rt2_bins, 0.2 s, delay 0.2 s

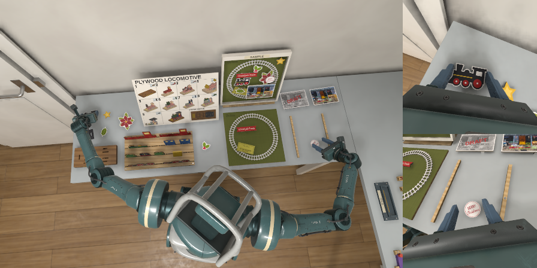R 509 -515 53, 53 47 -71, 66 -75 1, 55. L 459 748 16, 57 26 -78, 41 -91 -1, 73. Base. Camera 40 20 1398, 29 6 -96, 18 -98 -1

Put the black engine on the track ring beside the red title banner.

0 128 128 128 128 128 128 127 128 123 157 128 128 126 98 128 128 128
